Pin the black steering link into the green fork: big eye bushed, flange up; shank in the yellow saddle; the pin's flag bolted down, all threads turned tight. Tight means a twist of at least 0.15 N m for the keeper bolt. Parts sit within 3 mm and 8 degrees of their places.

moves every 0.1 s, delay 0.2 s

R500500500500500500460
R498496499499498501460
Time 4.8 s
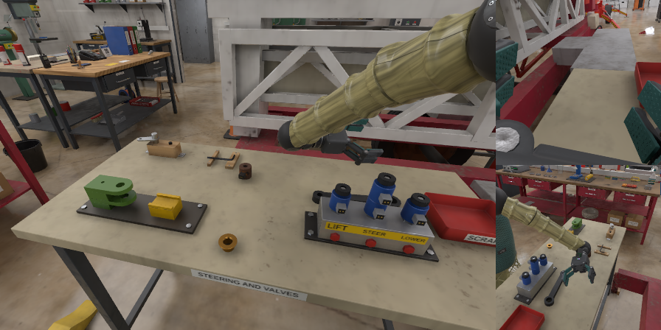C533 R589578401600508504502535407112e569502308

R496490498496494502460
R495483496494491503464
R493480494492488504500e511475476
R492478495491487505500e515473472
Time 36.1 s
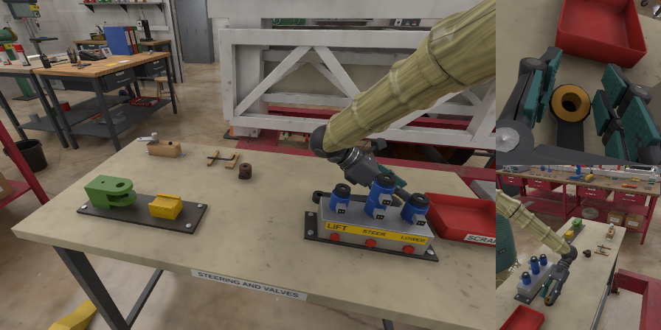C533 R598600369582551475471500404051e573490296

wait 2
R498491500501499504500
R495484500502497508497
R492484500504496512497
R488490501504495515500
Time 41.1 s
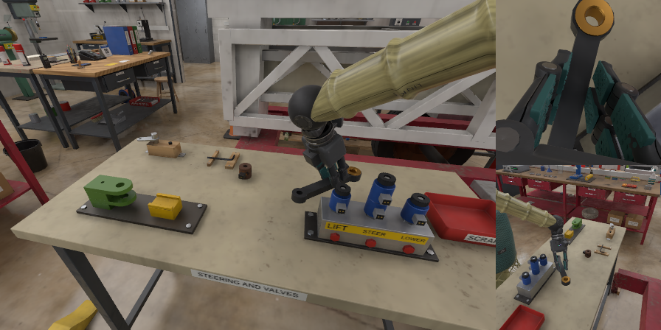C533 R555589375544586526552500414025e594480276

R472492503499481500500
R472492503500481500500
R472493502500481501500
R472493502500481501500
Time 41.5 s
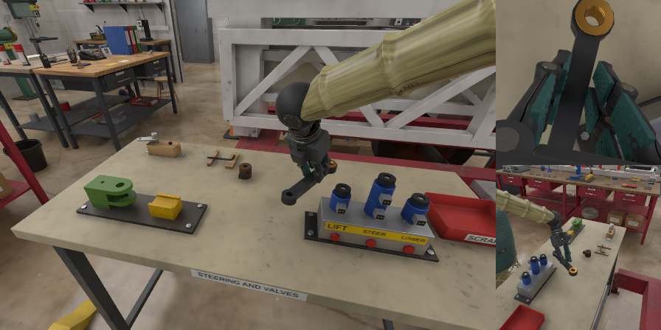C533 R543587376534586537574499432025e596481276

R472493502500481500500
R472494502500481500500
R472494502500482501500
R472494502500481501500
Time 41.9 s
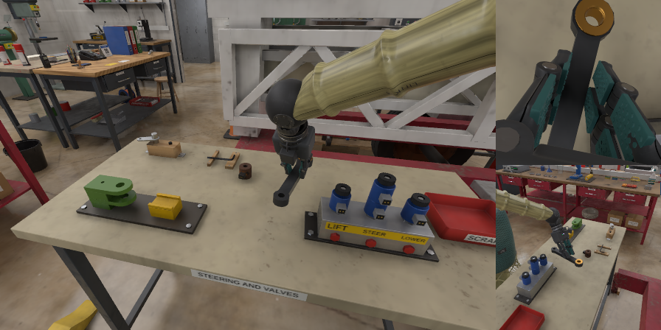C533 R531585377522586545590500457025e598482277

R472494502500481500500
R472494502500481500500
R472494502500481501500
R472495502500481501500
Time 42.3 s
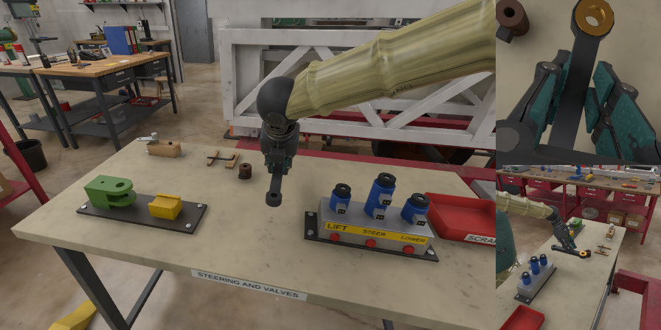C533 R519583378508586550599500484025e601486280

R472495502500481500500
R472495502499482500500
R471495501500482500500
R472495502500481501500
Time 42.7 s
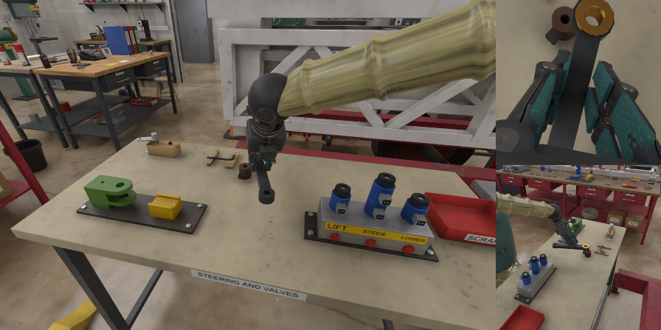C533 R507582380494586550599500513025e603492285

R472496501500481501500
R472496501500481500500
R472496501500481500500
R472496501500481501500
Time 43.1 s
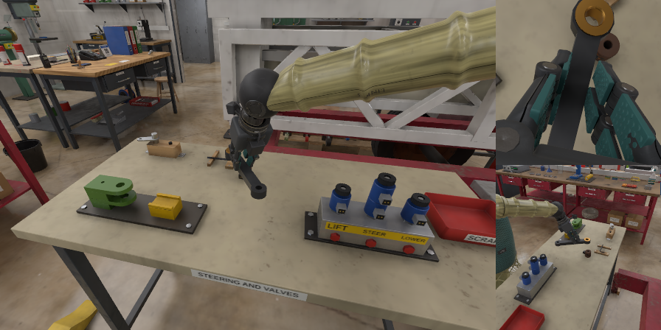C533 R495581381480587546592500540025e605499292

R473496501500482501500
R473497500500482500500
R472497500500481500500
R471498500500481501500
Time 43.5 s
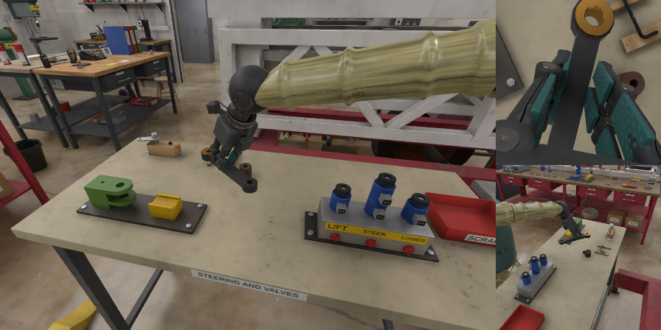C533 R483580381467587538576501565025e605509301

R472498500500481501500
R472498500501481500500
R472498500501482500500
R472500498500482501500
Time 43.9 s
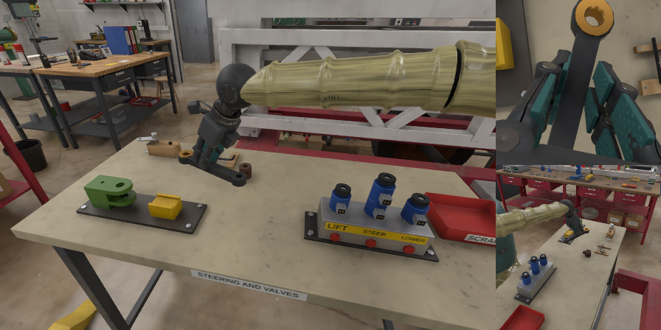C533 R470581381458587526554501584025e601521310

R474501498500482501500
R481501498500486500500
R487500497500491500500
R494498497
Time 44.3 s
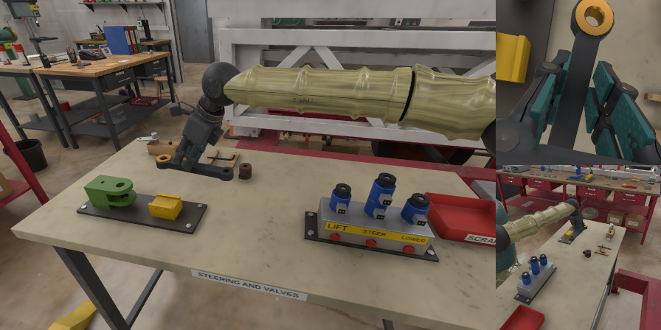C533 R459581381451586514529501596025e594532319

hold
R501497499501500500500
hold
R501497498
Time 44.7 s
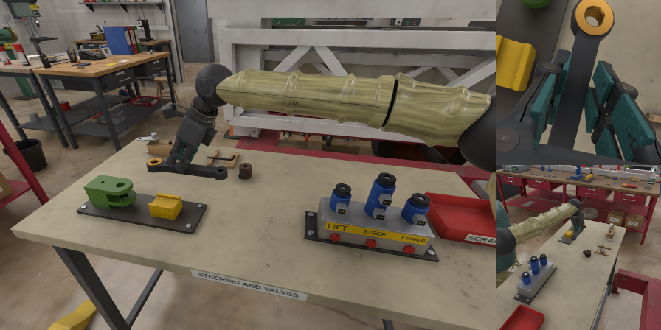C533 R455582381450586510521501598025e592535321

R500498489500500499500
R499499478500500498500
R498499466500500497500
R497500461500500497500
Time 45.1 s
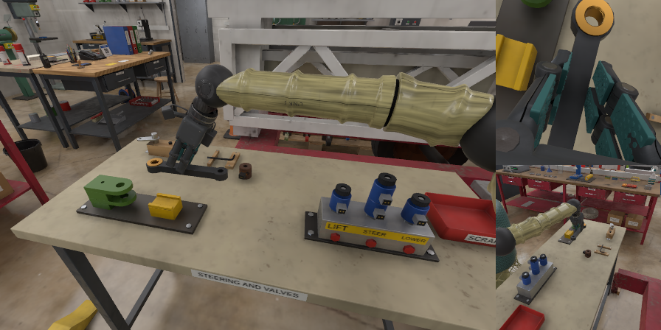C533 R455583379451586510521500598025e592534321

R497503464
R497505470
R498508479499500499500
R498510487
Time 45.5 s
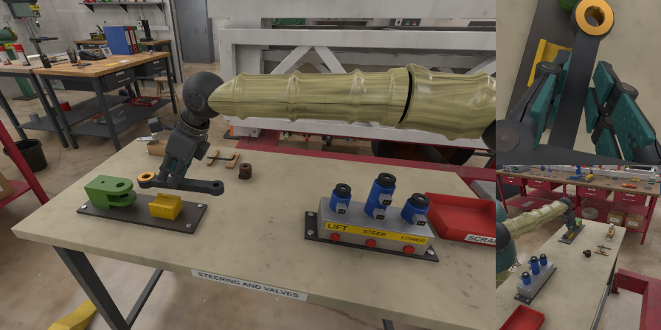C533 R454584364454588511521499598025e594528318

R498510494
R499508498
R500504500
R498502500
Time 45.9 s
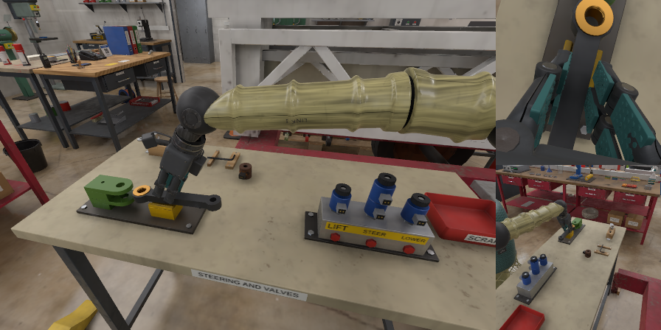C533 R452590358454588510521499598025e594528317

R493501501
R488500502
R485499503
R484499503
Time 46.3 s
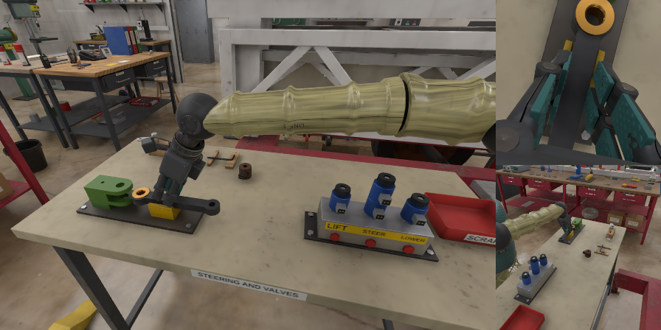C533 R451592358454588510521500598026e592529318

R483499504
R483499503
R484499503
R487499502
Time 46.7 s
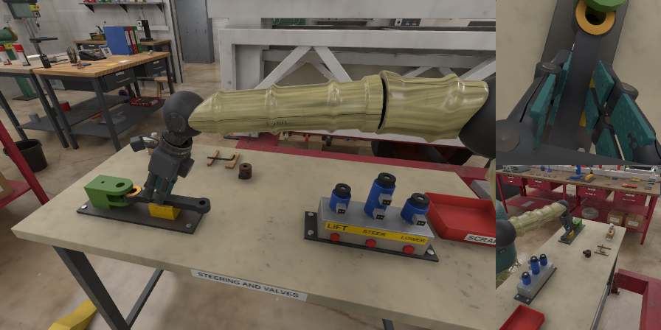C533 R444592360455589510521500598025e586529320

R490501502
R493501502
hold
R498501500
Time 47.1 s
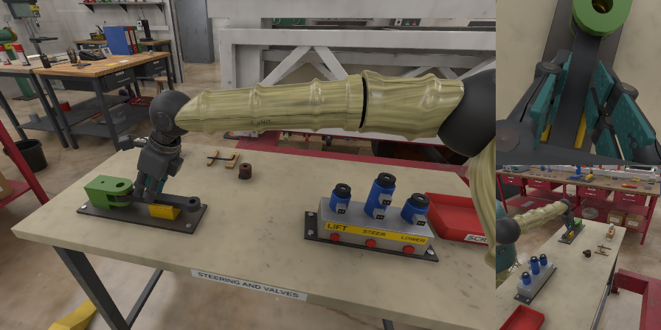C533 R439592361455589510521500598025e580529322

hold
hold
R499501500500499501518
hold
hold
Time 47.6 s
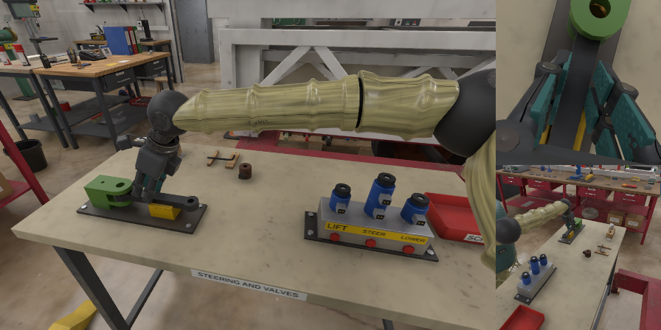C533 R438592361455589510521500598025e579529322

R500500499
R500500499
hold
hold
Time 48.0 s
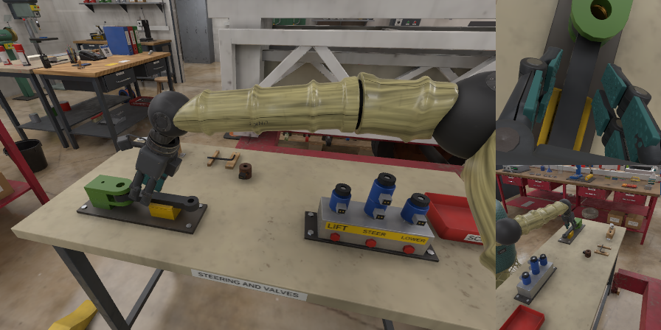C533 R438592361454588510520500598044e580530323

R500487500
R500473502e499486494
R501460507e498483492
R502453512e497485493
R504450517e496488495
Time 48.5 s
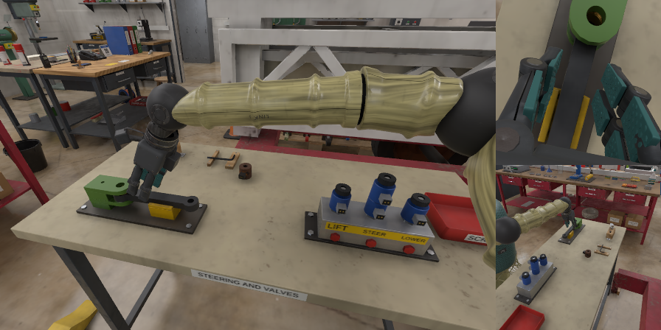C533 R438587361454588510521500598044e580527321

R504452519e494490496
R503464515e494492497
R502477511e495494498
R501488506e497498500
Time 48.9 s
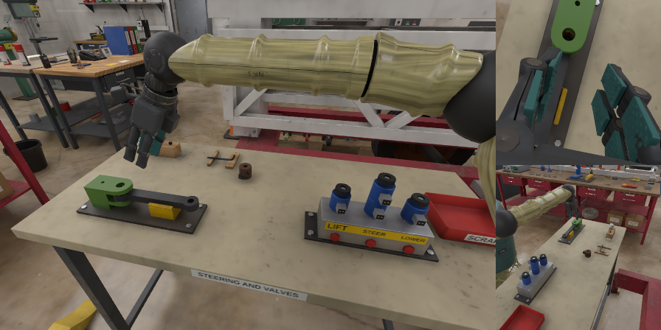C533 R439566368454588510520500598044e578522319

Re499500500
hold
hold
hold
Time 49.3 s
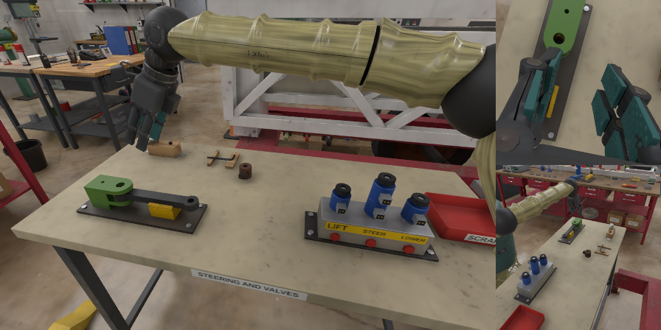C533 R440559371454588510520500598044e577520318

R501500500500501500500 B500500501
B500500502
R501500501 B500500504
R502500501 B500500505
R504500502500501500500 B500500507
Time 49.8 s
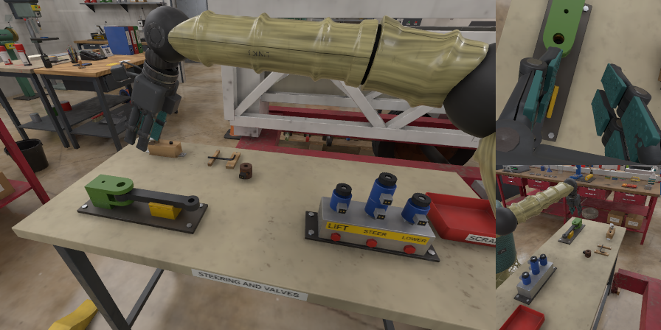C533 R440559371454588510521500598044e577520318

R506499502 B500500508
R507500502501501500500 B500500510
R508500502500502500500 B500500511
R510500503500502500500 B500500512
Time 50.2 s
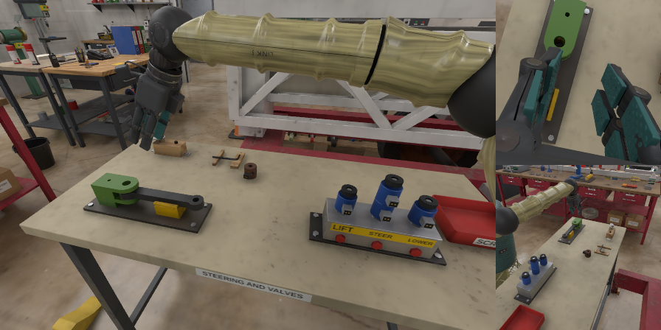C533 R442559372454588511522500598044e579520318

R512499504500502500500 B500500514
R513500504500502500500 B500500515
R514500504500502499500 B500500516
R516500504500503499500 B500500517
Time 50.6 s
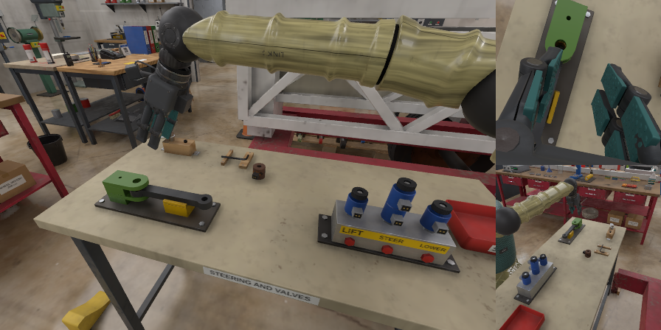C533 R447559373454588512525500597044e583520316

R517500504500504500500 B500500518
R518500505500504500500 B500500519
R520500505500503500500 B500500521
R521500505500503500500 B500500522
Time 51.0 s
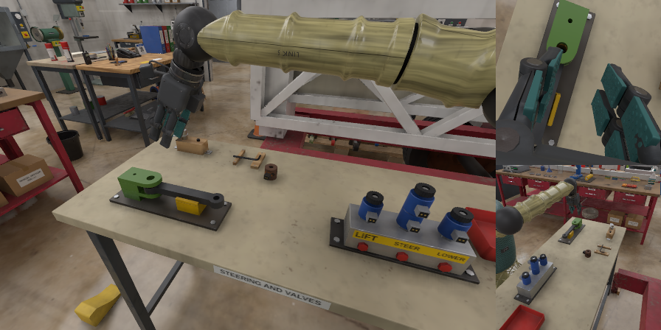C533 R454560375455588515530499595044e588519315

R522500505500504500500 B500500522
R524499504500504500500 B500500522
R525499504500504500500 B500500523
R526500504500505500500 B500500524
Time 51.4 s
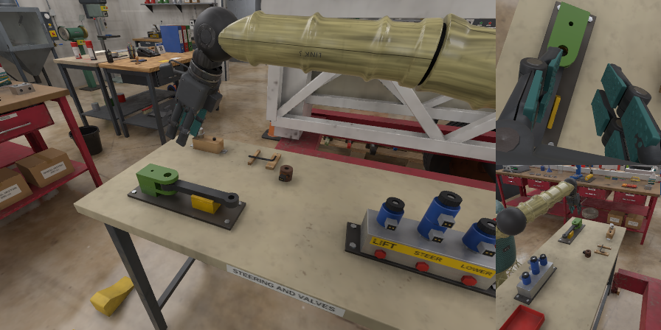C533 R463559378456588517535499594044e595519312

R525501504499505499500 B500500524
R526500503499504499500 B500500524
R527499503500505500500 B500500525
R528500503500505500500 B500500525
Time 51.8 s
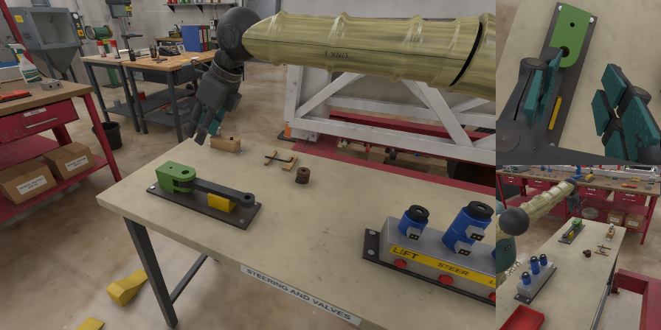C533 R474560379457588520541500591044e603519308

R527500502500505500500 B500500525
R527500501500505500500 B500500525
R528500501500505500500 B500500525
R529500501500505499500 B500500525
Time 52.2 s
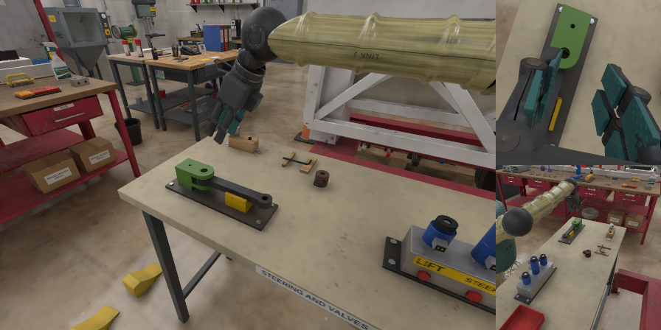C533 R486559380459588523548500588044e612519303

R528500501500505499500 B500500524
R528499500500505500500 B500500524
R527500498500504500500 B500500523
R527500498500504500500 B500500523
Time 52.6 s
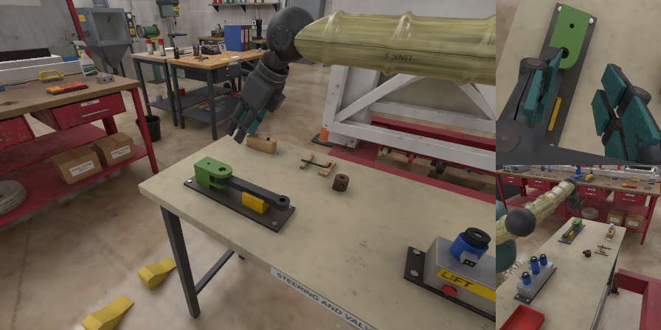C533 R498560381461588526554499584044e620518298

R526500498499505500500 B500500522
R525500498499505500500 B500500521
R525499497500504500500 B500500520
R524499497500504499500 B500500520
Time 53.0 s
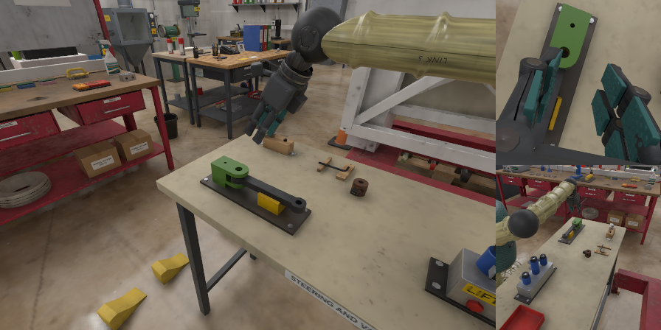C533 R510560380462588529560500580044e628519292

R523499497500504499500 B500500519
R521500497500504500500 B500500518
R521500496500504500500 B500500516
R521500496500503500500 B500500515
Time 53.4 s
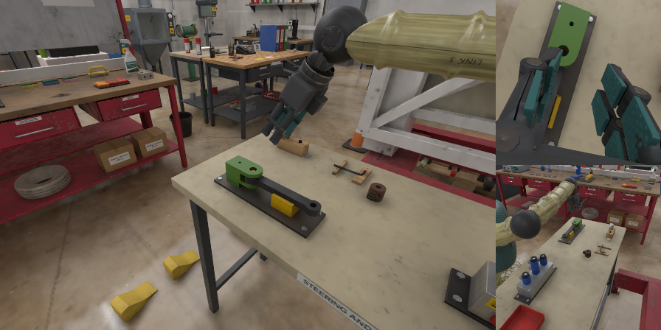C533 R520559379464588531565499576044e634519286

R518500496500503500500 B500500514
R516501497499503500500 B500500513
R515500497499503500500 B500500511
R514500497500503499500 B500500510
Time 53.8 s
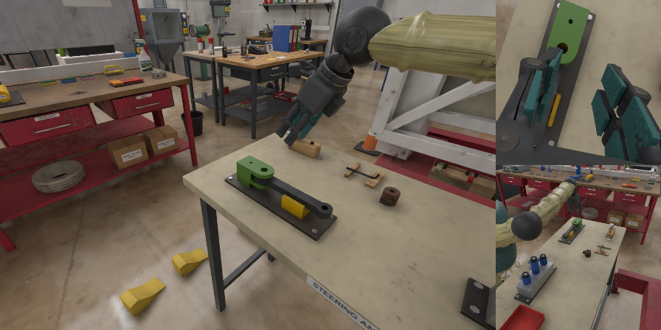C533 R529559377466588533569499573044e640519280

R513499497 B500500509
R511499497500502500500 B500500507
R509500497 B500500505
R508500498500502500500 B500500504
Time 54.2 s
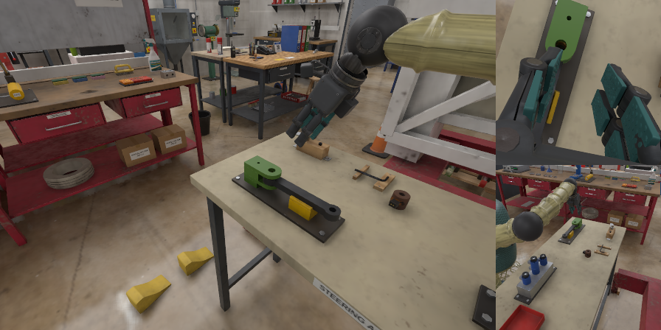C533 R535559376467588534571499570044e643519277

R506500498
R504500499
R504500499
R503500499500501500500
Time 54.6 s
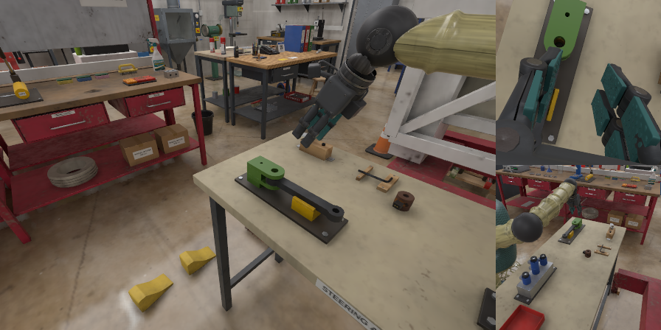C533 R538559375468588535573499569044e645519274

hold
R500499500
hold
hold
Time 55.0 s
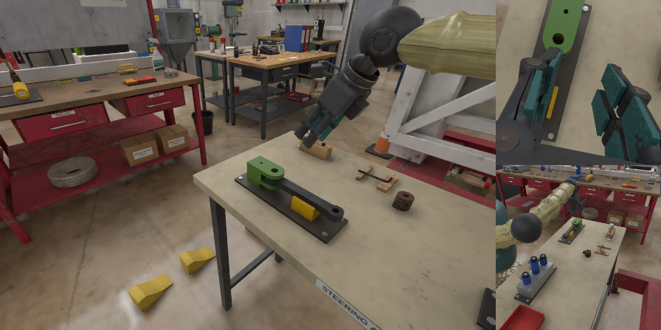C533 R539560375468588535573499568044e646519274

hold
R503501512500503500503
R508502525501506500500
R511504536501509501500
R514504543501511501500
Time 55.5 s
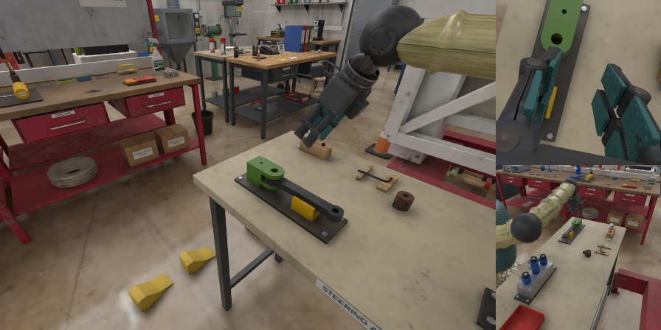C533 R540559377469588536574499567046e645519275

R515505546502511500500
R515506547502511500500
R515508547502512501500
R515508547502512501500
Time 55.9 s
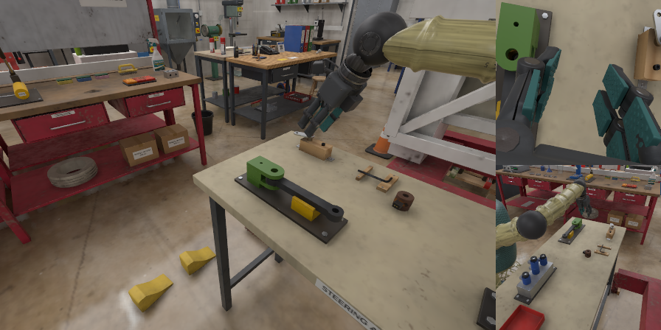C533 R545561394473587541583500555047e640520281

R515509546503512500500
R514510546503512500500
R514511546502512500500
R513514545502512500500
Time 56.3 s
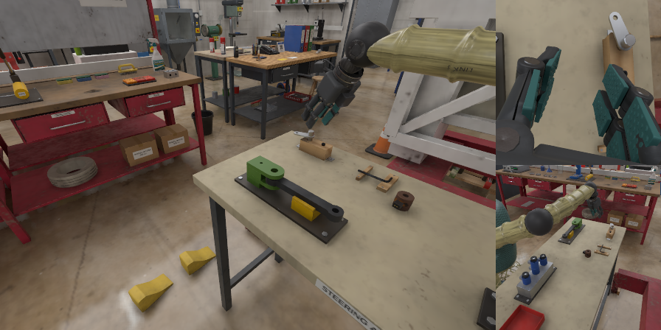C533 R552565415480586546591500540047e633521289

R512518544502512500500
R511521540503512500500
R507521529503509500500
R504517516502506500500
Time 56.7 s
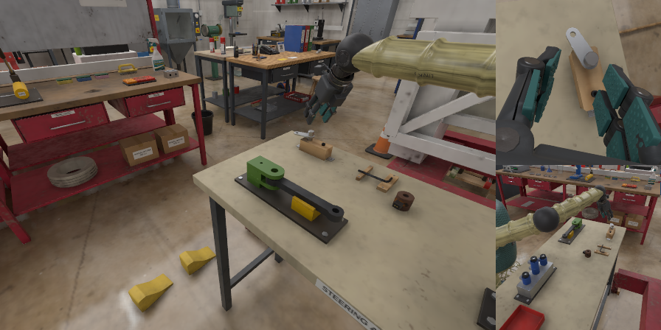C533 R557571434487585550597500524047e623525300

R501508506
hold
hold
R500500500
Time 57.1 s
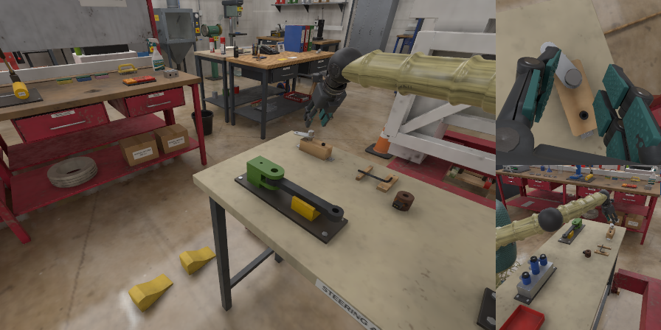C533 R559578443492584553599500515047e619528305

R500501501
R499507503
R498514505500501500500
R498518508
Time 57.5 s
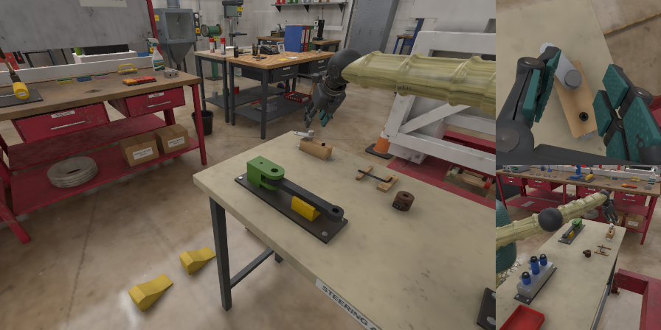C533 R559578443492584554599500515047e619528305

R498517509
R498515509
R498513508
R499508505
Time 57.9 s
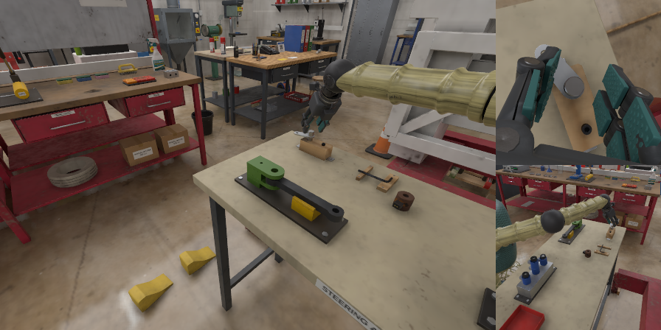C533 R559586446492584553599500514047e618532308

hold
hold
hold
R499500500500500500460
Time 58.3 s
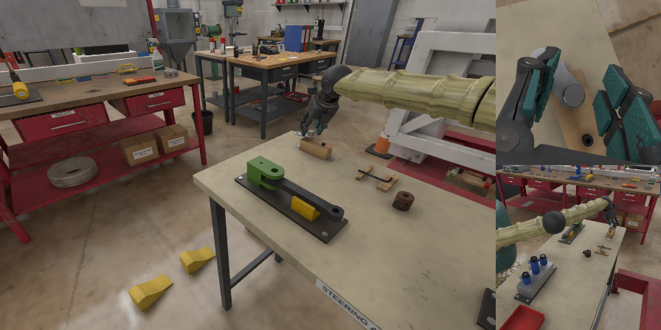C533 R558588448492584553599500514047e616534310

R500500500500500500460
R500499500500500500460
R500499500500500500474
hold
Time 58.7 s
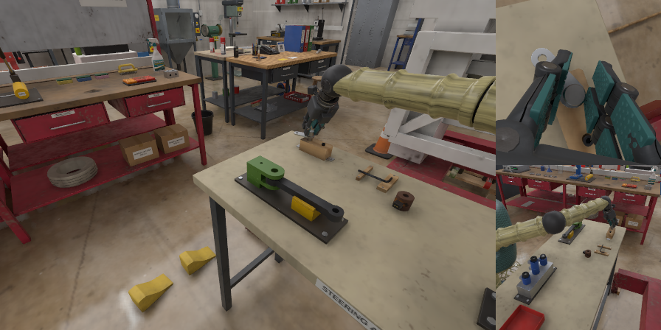C533 R558588448492584553599500514021e616534310

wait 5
R499488499
R499478500
R500473499
R499475499
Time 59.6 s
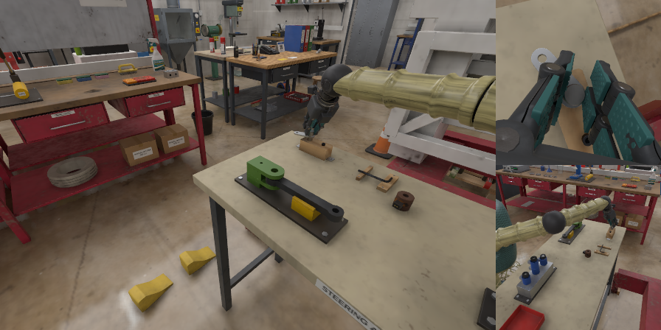C533 R558587448492584553599500514021e616533309

R497476495500501500500
R492477488500502500500
R484479474500504500500
R477484462500506500500
